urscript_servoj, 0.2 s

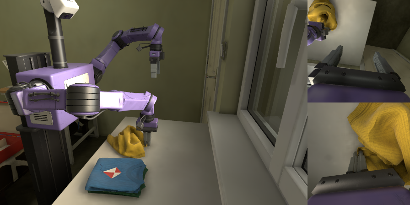R joints 101 19 69 95 -56 -86 5, 471 -18 774, 0 0 -100, -100 -5 0, 4. L joints 152 40 49 97 -9 -113 78, 464 216 1065, 0 0 -100, 0 100 0, 94. Torso joints 623. Base. Camera 651 -794 1258, -18 93 -33, 98 19 1
servoj([1.7592, 0.3379, 1.2081, 1.6660, -0.9765, -1.4939, 0.0800]) # right
rq_move(245) # right
servoj([2.6566, 0.7021, 0.8583, 1.6903, -0.1655, -1.9765, 1.3599]) # left
rq_move(0) # left
set_torso([0.623])
set_base([0.000, 0.000, 0.0000])

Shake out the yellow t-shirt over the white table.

servoj([1.7738, 0.3392, 1.2120, 1.6695, -0.9596, -1.5048, 0.0839]) # right
rq_move(254) # right
servoj([2.6572, 0.7191, 0.8672, 1.6994, -0.1778, -1.9665, 1.3416]) # left
rq_move(92) # left
set_base([0.000, 0.000, 0.0002])
